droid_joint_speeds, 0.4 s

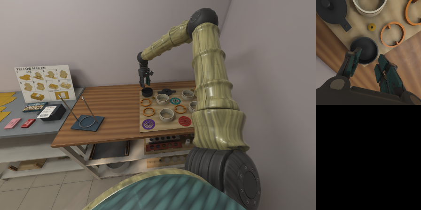R joints 131 43 14 80 -46 -57 4, 803 -572 125, 0 1 -100, 1 100 1, 48. Torso joints 673. Base. Head -44 43. Camera 110 -59 677, 53 -51 -68, -69 -72 0

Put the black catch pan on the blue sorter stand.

[-0.09, 0.03, 0.02, -0.16, 0.03, -0.03, -0.13, 0.60, -0.003, 0.000, 0.000, 0.000, 0.00, 0.00]
